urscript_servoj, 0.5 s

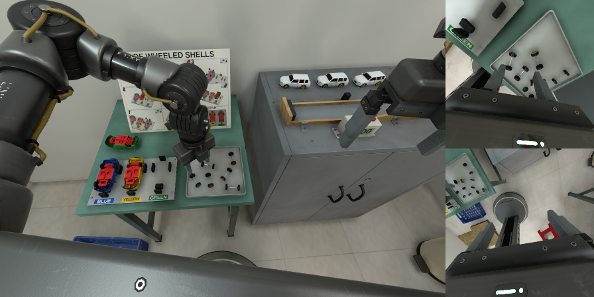R joints 153 35 -113 138 -62 45 -166, 332 -222 383, 0 0 -100, 0 -100 0, 110. L joints 97 17 -110 118 -71 -2 55, 428 126 87, -1 1 -100, 73 -69 -1, 58. Torso joints 713. Camera 123 8 619, 58 7 -81, 12 -99 0
servoj([2.6662, 0.6186, -1.9660, 2.4026, -1.0794, 0.7893, -2.9057]) # right
rq_move(0) # right
servoj([1.6863, 0.3016, -1.9212, 2.0518, -1.2462, -0.0382, 0.9679]) # left
rq_move(121) # left
set_torso([0.713])

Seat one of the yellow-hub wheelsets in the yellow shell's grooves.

servoj([2.6651, 0.6143, -1.9643, 2.4006, -1.0773, 0.7895, -2.9021]) # right
servoj([1.6509, 0.0614, -1.9637, 1.8156, -1.1727, -0.0126, 1.2432]) # left
